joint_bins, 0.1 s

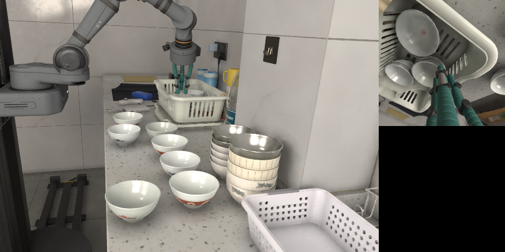R joints 26 -24 27 94 8 66 -21, 611 32 150, 9 36 -93, -20 -91 -38, 22. Torso joints 717. Camera 301 -1156 394, 27 91 -31, 96 -27 5

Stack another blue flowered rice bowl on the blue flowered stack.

132 129 122 129 125 135 124 63 128
